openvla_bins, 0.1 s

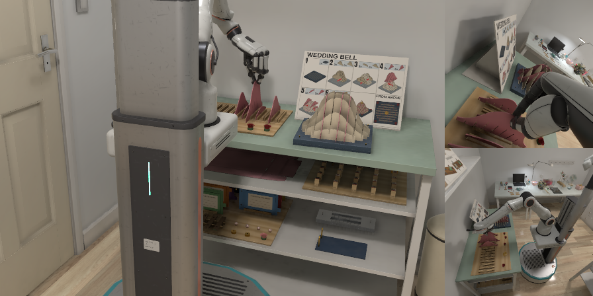R 140 -283 2050, 5 94 33, 90 10 -43, 0, tips 21 57 177, 23 77 178, 9 62 105, -14 57 94, -30 55 84. Base. Camera 1372, 2 -94 -35

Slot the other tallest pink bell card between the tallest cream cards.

128 126 128 128 128 128 1 128 130 127 128 127 127 128 128 127 128 128 128 128 128 127 128 128 128
